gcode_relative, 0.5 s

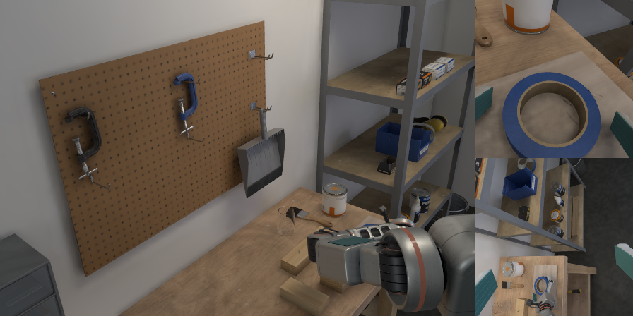R 426 -289 651, 68 0 -73, -45 -78 -42, 144. L 688 107 39, 81 6 -58, 7 -100 0, 144. Camera -839 732 1176, 89 -5 -44, -7 -100 -4

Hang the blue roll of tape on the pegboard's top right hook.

T1 G91 G1 X0.0 Y0.0 Z0.0 A0.0 B0.0 C0.0 S144.0
T2 G91 G1 X-0.1 Y0.5 Z-0.5 A0.0 B0.0 C0.0 S104.0
